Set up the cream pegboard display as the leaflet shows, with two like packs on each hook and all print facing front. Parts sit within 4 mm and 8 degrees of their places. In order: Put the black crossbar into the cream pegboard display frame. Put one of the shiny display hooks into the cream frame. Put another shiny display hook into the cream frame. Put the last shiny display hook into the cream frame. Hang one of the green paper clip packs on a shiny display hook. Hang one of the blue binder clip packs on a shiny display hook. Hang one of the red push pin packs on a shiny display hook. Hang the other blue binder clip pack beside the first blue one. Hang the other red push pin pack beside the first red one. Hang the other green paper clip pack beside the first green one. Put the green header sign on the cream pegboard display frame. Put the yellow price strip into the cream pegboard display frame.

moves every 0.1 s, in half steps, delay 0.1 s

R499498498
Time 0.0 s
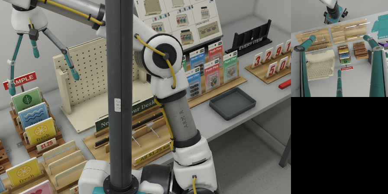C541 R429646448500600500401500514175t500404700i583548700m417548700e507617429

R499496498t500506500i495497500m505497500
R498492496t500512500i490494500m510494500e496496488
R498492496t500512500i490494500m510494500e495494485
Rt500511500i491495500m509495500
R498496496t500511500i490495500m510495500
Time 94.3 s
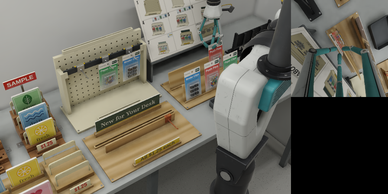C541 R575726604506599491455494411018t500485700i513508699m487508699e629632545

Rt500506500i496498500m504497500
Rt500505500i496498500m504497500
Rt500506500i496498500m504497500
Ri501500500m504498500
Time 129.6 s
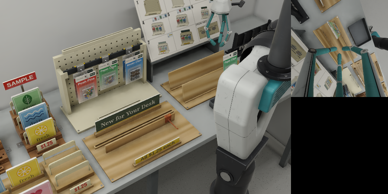C541 R579707580505600492456495410020t500484699i514508699m486508699e649626535

R538552517
R517534507
hold
hold
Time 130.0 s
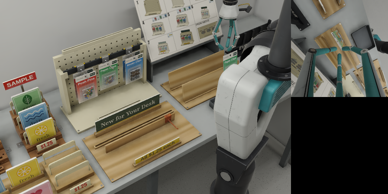C541 R588716584506599491456494410020t500484699i514508699m486508699e651627534

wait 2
R500496496
R500498496
R502512495
R503526492
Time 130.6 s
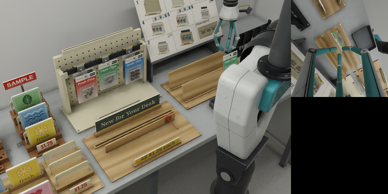C541 R588716584506599491456495410020t500484699i514508699m486508699e651627534

R503534492
R503534492
R503532492
R502528495
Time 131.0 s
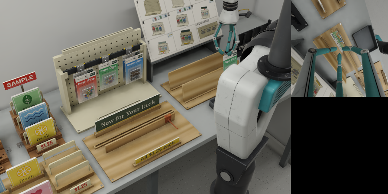C541 R588721584506599491456495410020t500484699i514508699m486508699e651627534

R502518495
hold
hold
hold
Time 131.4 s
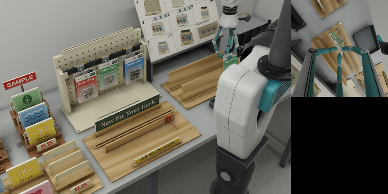C541 R589725583506599491456495410020t500484699i514508699m486508699e650628534

Rt500502500i498499500m502499500
Rt500504500i496497500m504498500
hold
Rt500504500i496497500m504498500
Rt500504500i496498500m504498500
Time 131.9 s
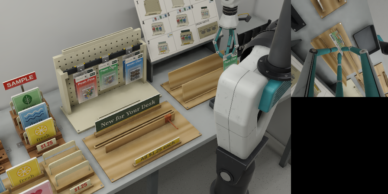C541 R589725583506599491456495410012t500487699i511506699m489506699e650628534

Rt500504500i496498500m504498500
Rt500504500i495498500m504498500
Rt500504500i499500500m504497500
Rt500504500m505497500
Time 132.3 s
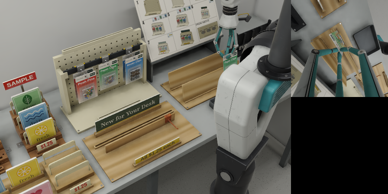C541 R589725583506599491456495410004t500491699i508504700m493504700e650628534

Rt500505500i500500499
Rt500502499i494496498m504498498
Rt500506497i488493496m509495495
Rt500507496i487492495m511494494
Rt500508497
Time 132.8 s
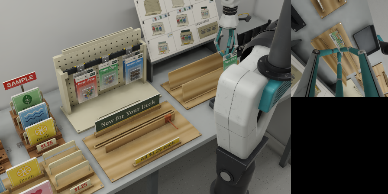C541 R589725583506599491456495410001t500494699i507504700m495502700e650628534

Ri488493495
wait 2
R497482499
R495466503
R496456504503502501500
R496452502505500502500
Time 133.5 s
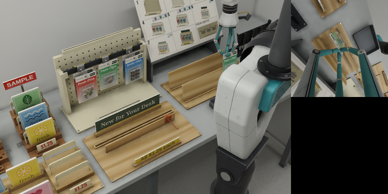C541 R588724584506599491456495410000t500494699i507504700m496502699e650627534

R497440499511500504500
R494420496517498507500
R479400490525498510500
R459392480528498511500
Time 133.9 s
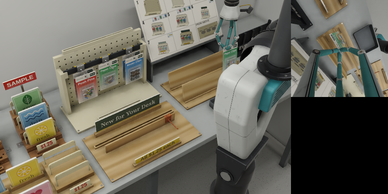C541 R587713585503600498456499410000t500494699i507504700m495502699e653626532

R426414463522500509500
R397444451514500506500
R376476441
R368490439503500501500
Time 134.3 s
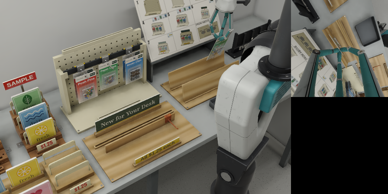C541 R575700580498600510456508411000t500494699i507504700m496502699e655624530

R367496435
R368498434503500501500
R368500434
R367500435
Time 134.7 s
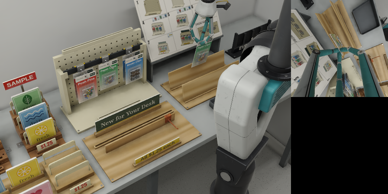C541 R554700571498599511456509411000t500494699i507504700m496502699e643627539

R367498435
R367498435501500502500e387486543
R368498434e382478537
R370498433504498503500
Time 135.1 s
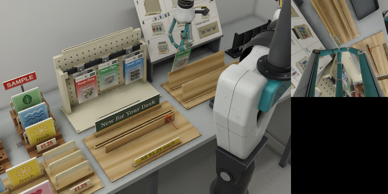C541 R532700561498599511456509411000t500494699i507504700m496502699e624631547

R372500428
R374502427
R374504422
R375506420
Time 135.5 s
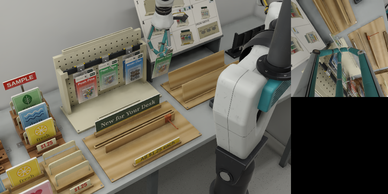C541 R514701552497599513457510410000t500494699i507504700m496502699e604629552

R376506419e369508494
R378506418e370504487
R378506422
R378508427
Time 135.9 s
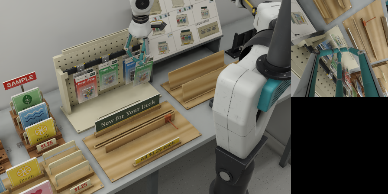C541 R493702540497599513457510411000t500494699i507504700m496502699e581630552

R383510440
R392512454
R411512471
R433508482
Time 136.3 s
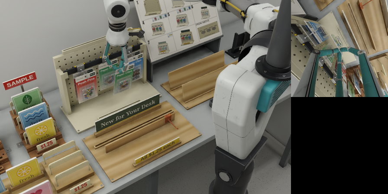C541 R472704529498599512457510410000t500494699i507504700m496502699e561631547

R462504490
R482500496
hold
hold
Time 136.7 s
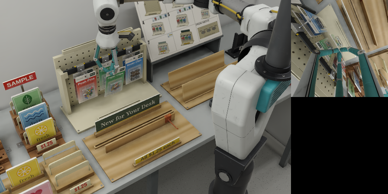C541 R465705528497599513457510410000t500494699i507504700m496502699e553632543

hold
hold
R494498505499502498500
R488498517496504497500
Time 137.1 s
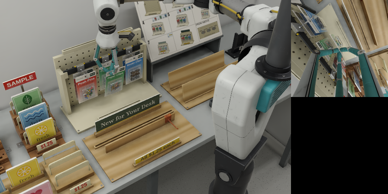C541 R465705528497599513457510410000t500494699i507504700m496502699e553632543

R483498524
R481500525496502497500
R482500522
R482502522
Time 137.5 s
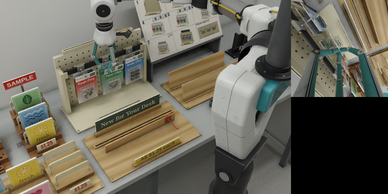C541 R463706532499599510455509411000t500494699i507504700m496502699e551632542

R482504522
R486506521
R491504513
R496500504
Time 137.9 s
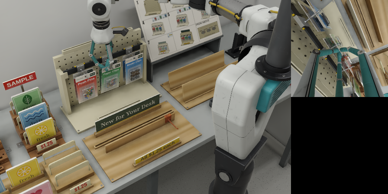C541 R460707536499599510455508411000t500494699i507504700m496502699e549632541

hold
hold
hold
hold
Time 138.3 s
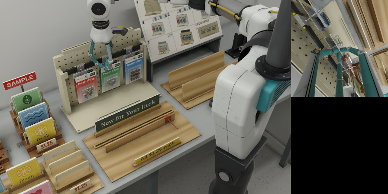C541 R459707537499599510455509411000t500494699i507504700m496502699e549633541

hold
R501498497499500498500t500506498i491495496m508496497
Rt500502499i497498499m503499499
Rt500499500i501500500m499500500
Ri501501500m499501500
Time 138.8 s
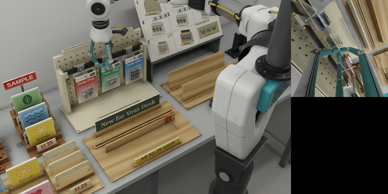C541 R459707537499600510455509411001t500494699i508504700m495502699e548633541

Rt500498500i501501500m498501500
Rt500497500i502501500m498501500
Rt500495500i503502500m497502500
Rt500497500m497502500
